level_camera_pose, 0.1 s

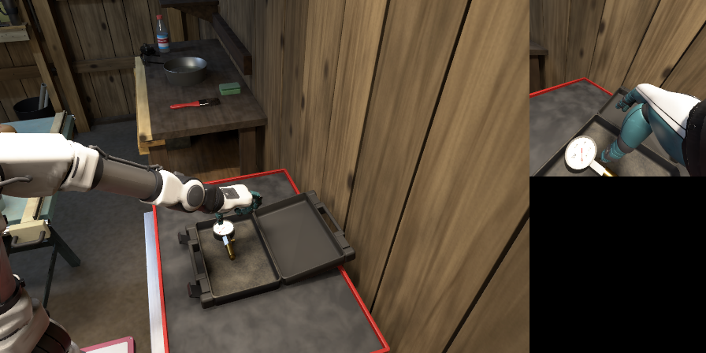R -69 660 707, 4 95 30, 86 -19 47, 85, tips 15 -3 125, 23 96 127, 6 97 125, -10 40 66. Camera 1731, 0 61 79, 100 0 0
R483665427504595530586481547085t500500500i500500500m500500500r500500500

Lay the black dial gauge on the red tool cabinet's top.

R481665428503596529588484545082t500499500i500502498m500501500r500500501
